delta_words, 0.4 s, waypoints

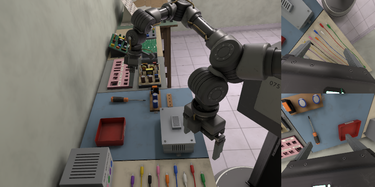R -100 579 877, -21 97 -16, -1 -16 -99, 110. L 131 521 416, 0 100 0, 52 0 -85, 110. Camera 782, -6 61 79, 100 10 0

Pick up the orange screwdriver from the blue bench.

R left 8 down 26 away 20 tipaway 0 close 40 L right 2 up 3 near 7 tipnear 1 ccw 7 tipright 1 close 40
